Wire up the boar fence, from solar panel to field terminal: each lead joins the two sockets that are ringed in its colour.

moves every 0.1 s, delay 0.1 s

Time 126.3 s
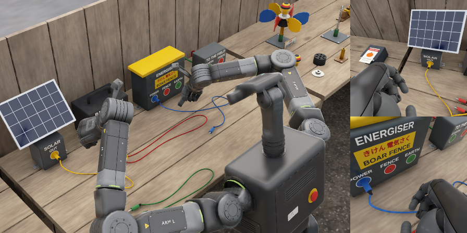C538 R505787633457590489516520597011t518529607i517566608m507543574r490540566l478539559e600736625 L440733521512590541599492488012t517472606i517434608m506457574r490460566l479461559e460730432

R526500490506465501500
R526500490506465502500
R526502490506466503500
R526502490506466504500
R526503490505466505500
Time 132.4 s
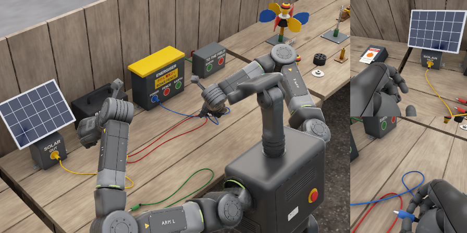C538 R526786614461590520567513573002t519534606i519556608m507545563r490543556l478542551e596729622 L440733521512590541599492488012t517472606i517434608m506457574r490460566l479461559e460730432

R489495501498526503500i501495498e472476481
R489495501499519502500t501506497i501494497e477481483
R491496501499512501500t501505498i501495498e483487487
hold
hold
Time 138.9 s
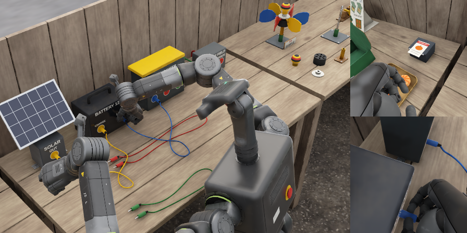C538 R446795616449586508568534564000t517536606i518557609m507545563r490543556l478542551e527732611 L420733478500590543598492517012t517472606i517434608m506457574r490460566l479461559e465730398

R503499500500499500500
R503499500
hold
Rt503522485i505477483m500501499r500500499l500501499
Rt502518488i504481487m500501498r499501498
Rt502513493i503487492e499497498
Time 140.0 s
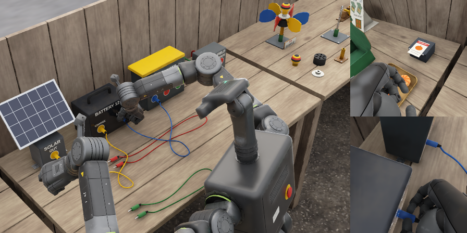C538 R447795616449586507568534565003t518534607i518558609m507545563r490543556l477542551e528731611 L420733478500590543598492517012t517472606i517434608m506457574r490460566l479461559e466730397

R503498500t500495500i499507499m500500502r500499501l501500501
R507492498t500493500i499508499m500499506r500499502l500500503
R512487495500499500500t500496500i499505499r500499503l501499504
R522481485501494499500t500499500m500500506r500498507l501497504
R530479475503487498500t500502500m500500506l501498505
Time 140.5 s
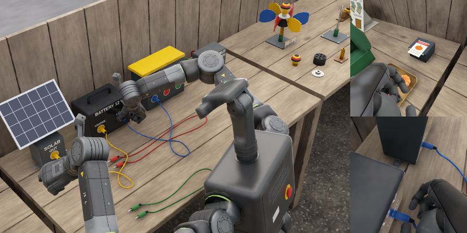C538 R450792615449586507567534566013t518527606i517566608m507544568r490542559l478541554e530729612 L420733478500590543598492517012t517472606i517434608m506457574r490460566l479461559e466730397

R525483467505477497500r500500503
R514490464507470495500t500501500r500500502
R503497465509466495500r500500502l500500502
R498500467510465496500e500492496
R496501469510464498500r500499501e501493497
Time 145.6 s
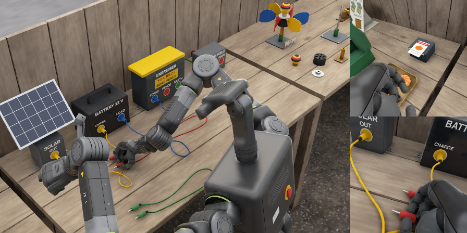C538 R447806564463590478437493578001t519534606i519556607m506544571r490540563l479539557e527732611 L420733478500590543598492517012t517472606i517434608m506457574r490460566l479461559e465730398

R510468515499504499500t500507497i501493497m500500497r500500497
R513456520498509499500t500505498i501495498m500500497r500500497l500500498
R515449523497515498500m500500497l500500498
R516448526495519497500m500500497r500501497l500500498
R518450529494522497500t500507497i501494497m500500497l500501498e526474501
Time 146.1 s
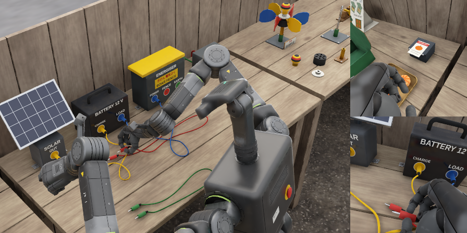C538 R452790572462590480447496585001t518534606i519556608m506544566r491540559l479540553e536722613 L420733478500590543598492517012t517472606i517434608m506457574r490460566l479461559e466730398

R522458533494523497500t500508496i501493496m500501498
R526469537494524497500t500509496i501492496m500501498r499501499
R530484540493525498500t501510495i501491495l500501499
R531496542493526499500t501508496i501492496r499501499
R532506542493526499500t500505497i500495497r500502499e524506512
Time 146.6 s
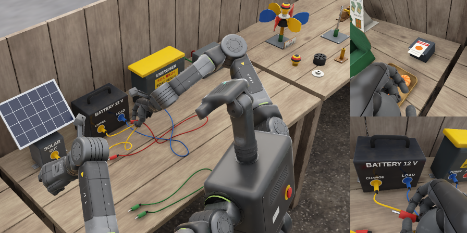C538 R462773588459590486483508598001t518534606i519556608m506545563r490541556l479541551e549714616 L420733478500590543598492517012t517472606i517434608m506457574r490460566l479461559e465730398

R531510541493525499500t500505498e523508512
R532511541493525500500e524510512
R532512540494525501500i501494497e525512513
R532514541494525502500e526514512
R532514542494525503500
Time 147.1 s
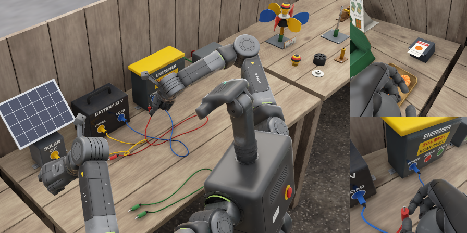C538 R476777607455589492521519596001t518534607i519556608m506545563r490543556l478542551e562719622 L420733478500590543598492517012t517472606i517434608m506457574r490460566l479461559e466730398

R532514544494524503500t500503498i500497499
R532514545494523503500t500503498i500497499
R530517548495521503500t499501502i500499502m500499512r500497510l501497509
R528520552496520503500t500502502e527520507
R520521552497515502500t500503501e520521506
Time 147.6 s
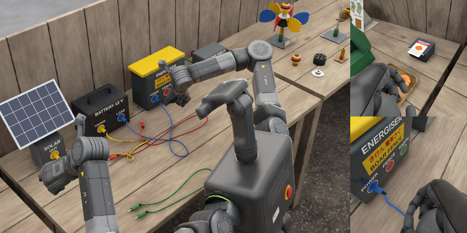C538 R492785630450586504558531575000t518539605i519551606m506544565r490542557l479541552e577729627 L420733478500590543598492517012t517472606i517434608m506457574r490460566l479461559e465730398

R512518541499508501500t500500499r500500503e512520505
R504511522t500502498i500497498m500500499r500500499l500501499e504513503
R501502507m500500497r500500497l500500498
Rt501505498i501495497l500500498
Rt500502499i500498499m500500497r500500497l500500497
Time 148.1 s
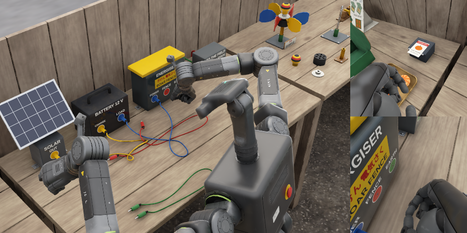C538 R498792647449585508567534566000t518539606i519551608m507543573r490540564l479539558e583736629 L420733478500590543598492517012t517472606i517434608m506457574r490460566l479461559e465730398

Rm500500497r500501498
Rt500502499
R503497492500499500500t500501499i500500499
R506495481500498500500t500497500i499505500m500500502r500500502l501500502
R506493468502491498500t500493501i499510500m500499504r500499504l500500504
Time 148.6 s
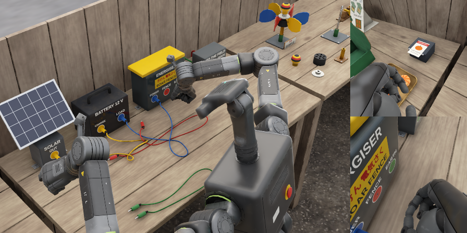C538 R498792647449585508567534566000t517539606i519551608m507544569r490541561l479539555e583736629 L420733478500590543598492517012t517472606i517434608m506457574r490460566l479461559e465730398

R505493458505480496500t500491502i498511500r500499505
R502495455508471495500t500494501m500500502r500500502l500500502
R499497458509468495500t500497500m500501502r500500501
R497499462510467496500e502495498
R495500464510467497500e503496499
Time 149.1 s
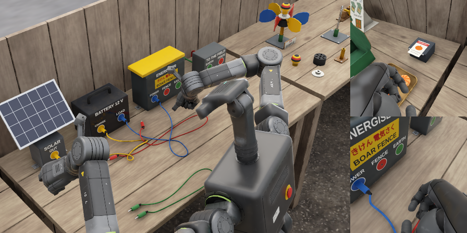C538 R499790628453588500543523587007t517531607i518563607m507543573r490540566l479539559e586735629 L420733478500590543598492517012t517472606i517434608m506457574r490460566l479461559e465730398

R495500465510466498500
R494501465510466499500
R493502465511467500500
R491504463511467502500
R489509461509470503500
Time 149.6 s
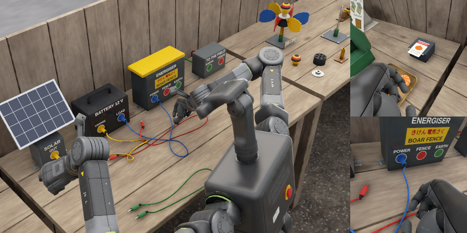C538 R496790610459591491489505599008t517531607i518563607m507544574r490540566l479539559e587735629 L420733478500590543598492517012t517472606i517434608m506457574r490460566l479461559e465730398

R486515461507474503500e483499502
R486517467505481502500
R488515479
R494510490
R498504497
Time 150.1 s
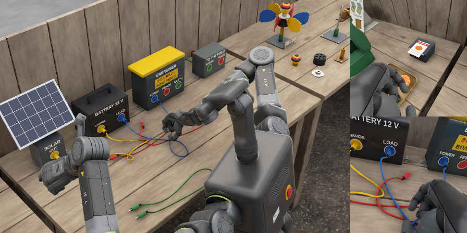C538 R490797594461591486453493588008t517531607i518563607m507544574r490540566l479539559e578735629 L420733478500590543598492517012t517472606i517434608m506457574r490460566l479461559e465730398

R501500500
R501499500500500501500
hold
hold
R496502500500501500500t500501499
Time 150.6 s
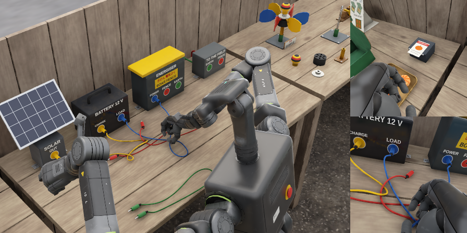C538 R489798593460590486453493588008t517531607i518563607m507544574r490540566l479539559e576736629 L420733478500590543598492517012t517472606i517434608m506457574r490460566l479461559e465730398

R490505499t500504498i500497499m499500499
R484509498500502500500t500501500i500498500m499500500
R482511498t501504499i501497499m500500499r500500499
R488514498t501507497i501493497m500500497r500500497l500500498
R495514499t501500500i500499500m500500501r499500500l501500500
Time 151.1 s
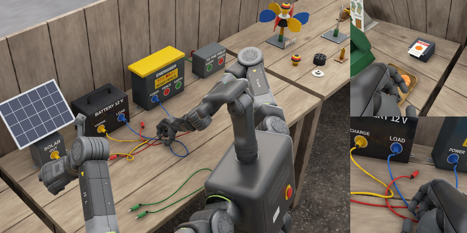C538 R483802592460590486455493589005t518533606i518562607m506544574r490540566l479539559e568736629 L420733478500590543598492517012t517472606i517434608m506457574r490460566l479461559e465730398

R500512500t499497502i499502502r500500501l500500501
R501507500i499504502m500500502r500500502e495501499
R501504500
Rt499497501i499503501
Ri499503502
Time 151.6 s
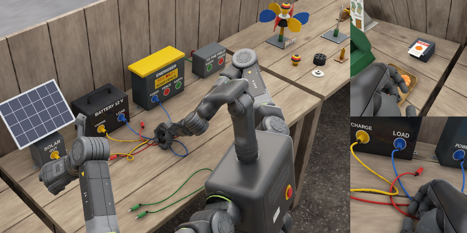C538 R482806592459590487455492589002t518535605i518560607m506543574r490540566l478539560e564737629 L421733478500590543598492517012t517472606i517434608m506457574r490460566l479461559e465730398

Rt499496502i499503502
Rt499496503i499504502
Rt499495503
Rt499499502i500499501
R502503501t499502502i500496501
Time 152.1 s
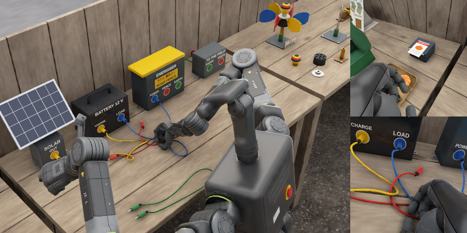C538 R482806592459590487455492589003t518534605i518561607m506543574r490540566l478539560e564737629 L420733478500590543598492517012t517472606i517434608m506457574r490460566l479461559e465730398

R502502500
R501502500t500503501i501495500
R501502500i500499499
Rt499502500i500499499
Rt499502500
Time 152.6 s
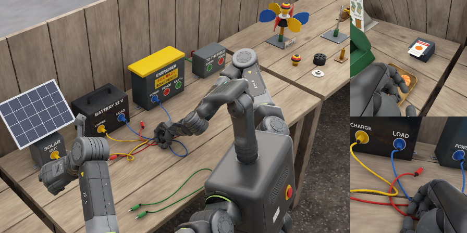C538 R482806592459590487455493589000t518537606i518559609m506543574r490540566l478539560e565737629 L420733478500590543598492517012t517472606i517434608m506457574r490460566l479461559e465730398

hold
R502500499t499502500
R502496499t500503501
R501489499500500500500t500503500
R501477498t500503500
R501465497500499500500t500504500
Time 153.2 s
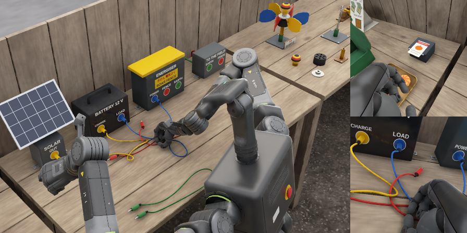C538 R482805592459590487455493589000t518540607i518559608m506543574r490540566l478539560e565736629 L420733478500590543598492517012t517472606i517434608m506457574r490460566l479461559e465730398

R500457497500498500500
R499454496500497500500t500503500e513477494
R497453492500497500500t500500499i500498499e509474493
R496455487500497500500t501502498i501495498m500500499r500500499l500500499
R493458481500497500500t501506496i502492496m500500497r500500497l501500497
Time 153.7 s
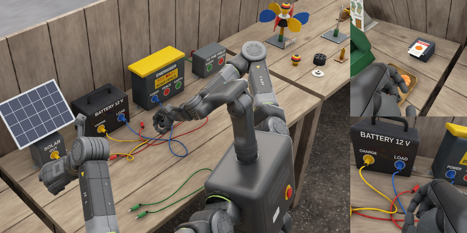C538 R481785590460590485452493587000t518545606i518558608m506543574r490540566l478539560e570727626 L420733478500590543598492517012t517472606i517434608m506457574r490460566l479461559e465730398

R490463475500497500500t501509494i502490495m500500497
R487468469500496500500t500504498i500496498m500500497r500500497l501501497
R485474465500496500500t500501499i500499500m500500497r500500497l501501497e474474481
R484478462499497500500t500500499i500501500m500500497r500500497e471474478
R484480461499497500500m500500497r500501498l500500498
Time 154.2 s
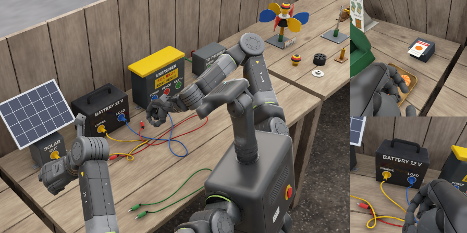C538 R475768578461591483447493585000t517545606i519556607m506543570r490540562l479540556e563715620 L420733478500590543598492517012t517472606i517434608m506457574r490460566l479461559e465730398

R484482461m500501498
R485484464500498500500i500499500m500501500
R489487472t501503499i501497499m500500501l500500501
R493491482t501507497i501493497m500500501l500501500
R498495492m500500497r499501498l500501498
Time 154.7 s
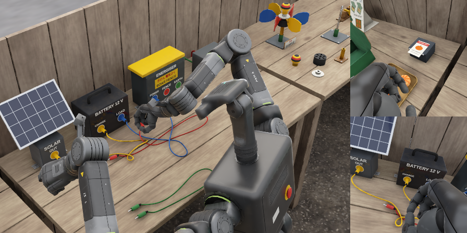C538 R467760560462591482444493583000t518544605i519557607m506544568r490541560l479540554e548706609 L420733478500590543598492517012t517472606i517434608m506457574r490460566l479461559e465730398

Rt500501500i499498500m500500497
Ri500498499m500500497
Ri500499499m500500501l500500501
Rr500500501
R502504504500503501500t500499499i500500499m500500502r500500502
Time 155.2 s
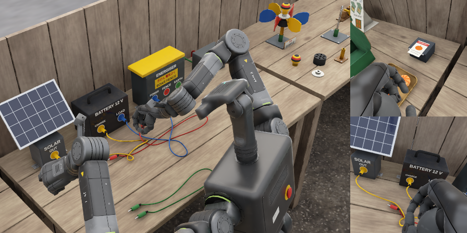C538 R466759558462591482444493583000t517545606i519556608m506544565r490542558l478541553e547705607 L420733478500590543598492517012t517472606i517434608m506457574r490460566l479461559e465730398

R504511511500507501500t500494500i500502500m500500502r500499504l501498503
R506519518500516500500t500489501i499504500m500498505r500500504l500500503e493499496
R508524523500525500500t500489501i499504501m500500507r500500504l500500503e486497490
R508525522500530500500r500501503l500500503
R507524521500532500500r500500502
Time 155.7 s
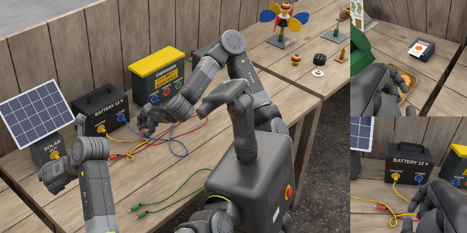C538 R468767565458590491466493594003t517534606i518561608m506543572r490541563l478540557e544705606 L420733478500590543598492517012t517472606i517434608m506457574r490460566l479461559e465730398

R506522519500533500500
R507521519500534500500m500500501r500499501
R507521518500534500500l501500501
R506522518500534500500r500499501e474510485
R505524518500533500500l501499501
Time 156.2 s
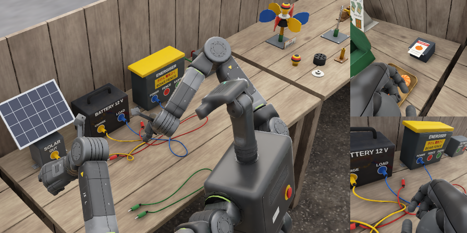C538 R471778575460590515521494598005t517532606i518561608m507544574r490541565l479540559e532707599 L420733478500590543598492517012t517472606i517434608m506457574r490460566l479461559e465730398

R504526518500533500500
R502530517500530500500
R500534517500527500500
R499532513500518500500
R499524508500509500500
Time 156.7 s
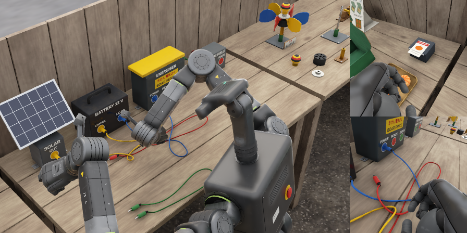C538 R472793584472590532566493575005t517532606i518561608m507544574r490540566l479539560e520717595 L420733478500590543598492517012t517472606i517434608m506457574r490460566l479461559e465730398

R499514503
hold
hold
hold
R502502505500498500500
R503505509500497500500
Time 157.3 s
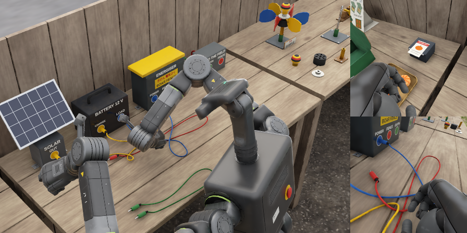C538 R472799585474590534569493572005t517532606i518561608m507544574r490540566l479539560e517722595 L420733478500590543598492517012t517472606i517434608m506457574r490460566l479461559e465730398

R503509513500497500500
R501511513500498500500
R498513511
R496512508500499500500
R497509505
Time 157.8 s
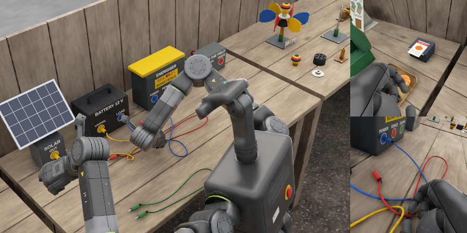C538 R472803590473590533566493574005t517532606i518561608m507544574r490540566l479539560e518724598 L420733478500590543598492517012t517472606i517434608m506457574r490460566l479461559e465730398

R499505503
hold
R501502502
hold
hold
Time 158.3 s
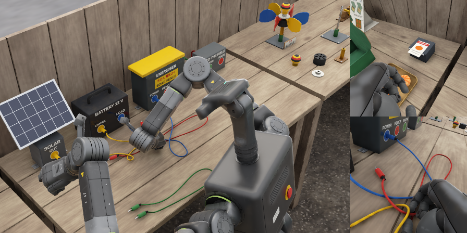C538 R470805591472590533566493575005t517533605i518561608m507544574r490540566l479539560e518726598 L420733478500590543598492517012t517472606i517434608m506457574r490460566l479461559e465730398

Rt501499502
Rt501504501i501494499
Ri501494500
hold
Rt500498501i501495500
Ri501495500
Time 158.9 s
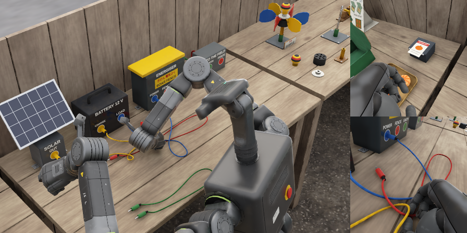C538 R470805591472590532566493575000t518535606i519556608m507544574r490540566l479539560e518726598 L420733478500590543598492517012t517472606i517434608m506457574r490460566l479461559e465730398

Ri501495499
Ri501495499
Rt500501500i500498499
Rt500505499i500495497m500500498r500500498l500501498
Rt501509496i501492494m500500497r500500497l500500497
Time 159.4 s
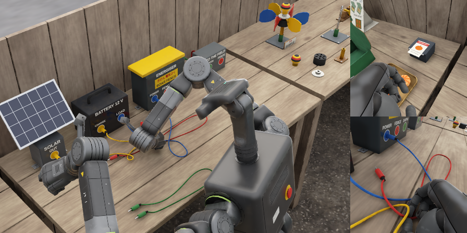C538 R470806592472590532566493575000t518534605i520550608m507544574r490540566l479539560e518726598 L420733478500590543598492517012t517472606i517434608m506457574r490460566l479461559e465730398

Rt501510496i502491494m500500497l501500497
Rt501510496i502491494m500500497r500500497l501500497
Ri502491494m500500497r500500497
Rm500500497l500500498
Rm500500497r500500497l500500498
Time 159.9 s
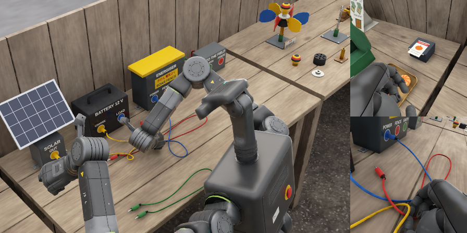C538 R470806592472590533566493575000t518537604i520548607m507544569r490540561l479539555e518726598 L420733478500590543598492517012t517472606i517434608m506457574r490460566l479461559e465730398

R502500500m500500497l500501498
R503497498m500500497r500501497l500501498
R505493496500499500500t500509496m500500497l500501498
R509488491500491500500i502491494m500500497r500501498l500501498
R512485487500484500500m500501498r500501499e510482500
R512486486500486500500m500501498r500501499l500501499
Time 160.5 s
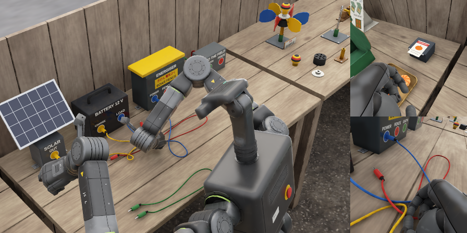C538 R471805591472590532565493576000t518538604i520549607m507544565r490541558l478540552e519724599 L420733478500590543598492517012t517472606i517434608m506457574r490460566l479461559e465730398

R509489489r500501499
R505494494t501509497r499501499
R502498498500500500500r499501499
Rt501509496r499502499
Rt501509496i502490493
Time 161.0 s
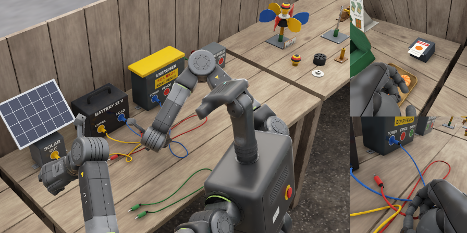C538 R475800585468590528553493585000t518538605i520549607m507545562r490542556l478542551e521719598 L420733478500590543598492517012t517472606i517434608m506457574r490460566l479461559e465730398

R502499500r500501500
R502496499500499500500
R501490499499498499500
R500479498499496498500
R500468498498492497500
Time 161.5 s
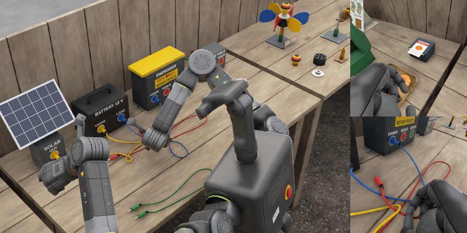C538 R475799585468591527552493585000t518538605i520549608m507545562r490543556l478542551e522718598 L420733478500590543598492517012t517472606i517434608m506457574r490460566l479461559e465730398

R500460497498488496500
R500457497497486494500
R499457495497485493500
R497458493497484492500
R494459489498483492500e515482496
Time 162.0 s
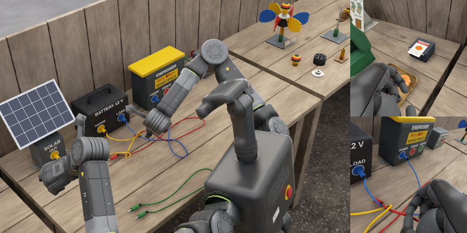C538 R474781583471594517534493594000t518538605i520549608m507545562r490543556l478542551e531709600 L420733478500590543598492517012t517472606i517434608m506457574r490460566l479461559e465730398

R491462485499483492500e509484492
R488467480499483493500e502487488
R485471475499484493500
R483476471499486493500
R481481469500488494500
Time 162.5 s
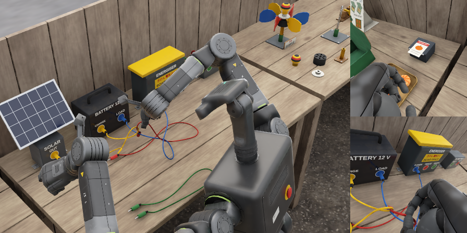C538 R469764574480598508506493600000t518538605i520549608m507545562r490543556l478542551e535702596 L420733478500590543598492517012t517472606i517434608m506457574r490460566l479461559e465730398

R483487472500491496500
R488492479
R494495488
hold
hold
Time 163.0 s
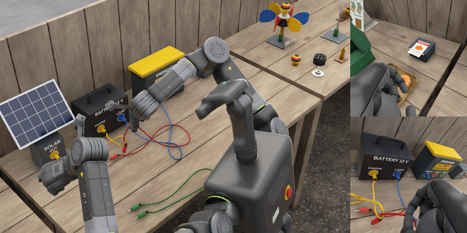C538 R462758562486599506493493600000t518538605i520549608m507545562r490543556l478542551e528701587 L420733478500590543598492517012t517472606i517434608m506457574r490460566l479461559e465730398

hold
hold
hold
hold
hold
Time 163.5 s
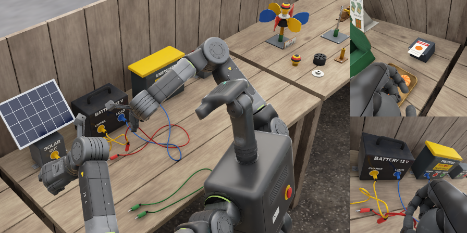C538 R462758562486599506493493600000t518539605i520549608m507545562r490543556l478542551e528701587 L420733478500590543598492517012t517472606i517434608m506457574r490460566l479461559e465730398

hold
hold
hold
hold
R499501507500503500500
